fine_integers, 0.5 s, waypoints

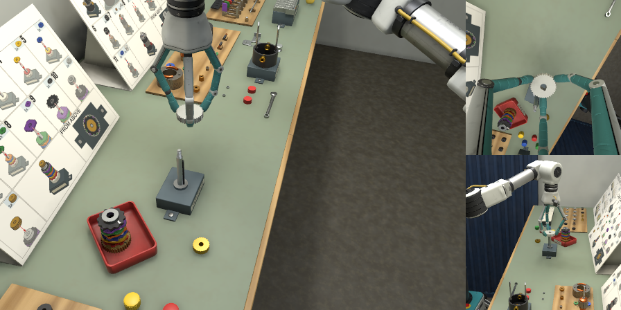R 632 -200 150, -1 -1 -100, -99 10 1, 46, tips 0 -29 198, 26 15 199, -26 14 199. Base. Camera 377 392 643, 19 -70 -68, -95 -31 5
63247,-19966,14959,20977,-23227,-35,4573,0,-2920,19836,2553,1460,19857,-2552,1413,19854,0,0,0

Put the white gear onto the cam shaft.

62285,-13437,14867,27292,-15283,-32,3124,0,-1032,19333,135,15,19054,-118,-30,19054,-2,-5,0
